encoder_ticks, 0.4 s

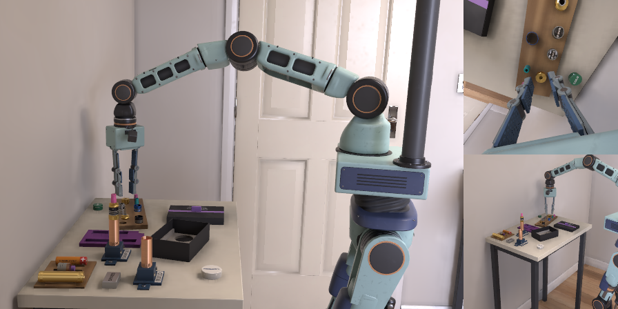R joints 6 68 23 51 -23 65 -128, 699 41 62, 0 0 -100, 62 78 0, 32. Torso joints 441. Base. Camera 104 1507 498, 18 -96 -21, -98 -20 3
2114,2818,2304,2631,1784,2783,593,32,441,0,0,2048

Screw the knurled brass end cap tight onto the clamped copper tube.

2112,2841,2300,2625,1780,2766,593,32,441,0,0,2048
